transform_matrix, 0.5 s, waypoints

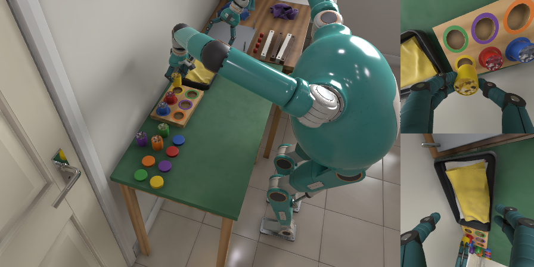R 533 -271 137, 40 32 -86, -92 14 -38, 100, tips 0 -59 146, 12 58 147, -12 57 147. L 625 14 105, 18 -8 -98, 41 91 0, 34, tips 0 26 145, 12 -25 146, -12 -25 146. Base. Camera 181 1010 1009, 21 -62 -76, -94 -33 1
right matrix: 0.003 -0.916 0.401 0.533 -0.938 0.136 0.319 -0.271 -0.347 -0.377 -0.859 0.137; gripper: 0.100; thumb: 0.000 -0.059 0.146; index: 0.012 0.058 0.147; middle: -0.012 0.057 0.147
left matrix: -0.895 0.409 0.179 0.625 0.401 0.912 -0.083 0.014 -0.197 -0.003 -0.980 0.105; gripper: 0.034; thumb: 0.000 0.026 0.145; index: 0.012 -0.025 0.146; middle: -0.012 -0.025 0.146
base: 0.000 0.000 0.000

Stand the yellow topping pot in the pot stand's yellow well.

right matrix: 0.005 -0.914 0.405 0.532 -0.940 0.135 0.315 -0.271 -0.342 -0.382 -0.858 0.136; middle: -0.012 0.058 0.147
left matrix: -0.893 0.413 0.180 0.623 0.404 0.911 -0.085 0.007 -0.200 -0.003 -0.980 0.073; gripper: 0.019; thumb: 0.000 0.010 0.140; index: 0.012 -0.012 0.143; middle: -0.012 -0.012 0.143
